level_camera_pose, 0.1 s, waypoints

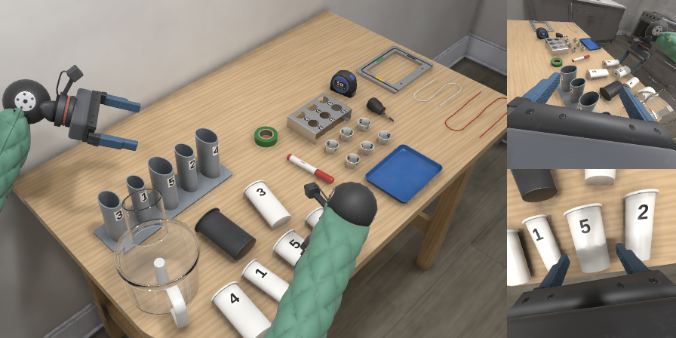R 127 926 664, -21 96 20, 70 0 72, 86. L -251 750 863, 93 37 9, 10 0 -100, 110. Camera 982, 0 71 70, 100 0 0
R532732416479596520570500572086 L437687466593537509510500400110

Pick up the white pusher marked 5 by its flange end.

R530739418479595521569500572086
